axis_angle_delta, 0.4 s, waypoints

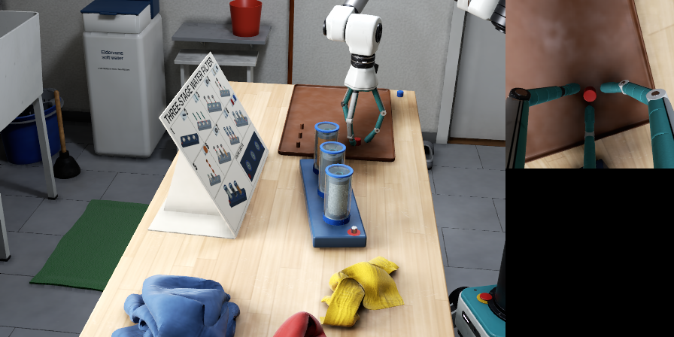R 441 -223 841, 0 0 -100, -34 94 0, 35, tips 0 -23 200, 21 13 200, -20 12 199. Base. Camera 1021 1439 1642, -16 -88 -46, -98 18 0

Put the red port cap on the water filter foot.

position: 0.0 0.0 -0.3; rotation: 0.22 -0.95 0.24 0.1; gripper: 3.2; thumb: 0.0 0.1 0.0; index: -0.2 -0.2 0.0; middle: 0.1 0.0 0.0
base: 0.0 0.0 0.0
